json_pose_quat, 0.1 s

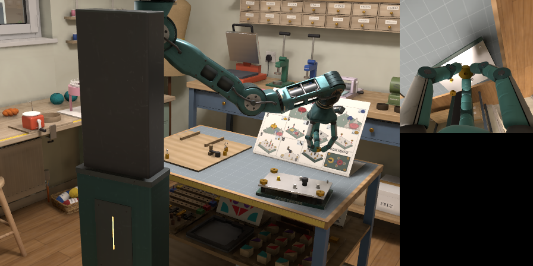R 415 -438 160, 0 0 -100, -90 -43 0, 20, tips 0 -19 152, 14 8 152, -17 10 152. Base. Camera -1104 -643 651, 88 37 -29, 40 -92 2
{"arm": {"position": [0.415, -0.438, 0.160], "rotation": [0.000, 0.845, -0.535, 0.000], "gripper": 0.020, "thumb": [0.000, -0.019, 0.152], "index": [0.014, 0.008, 0.152], "middle": [-0.017, 0.010, 0.152]}, "base": [0.000, 0.000, 0.000]}

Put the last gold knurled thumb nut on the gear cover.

{"arm": {"position": [0.406, -0.470, 0.161], "rotation": [0.000, 0.840, -0.543, -0.001], "gripper": 0.005, "thumb": [0.000, -0.008, 0.147], "index": [0.000, 0.002, 0.144], "middle": [0.000, 0.001, 0.142]}}
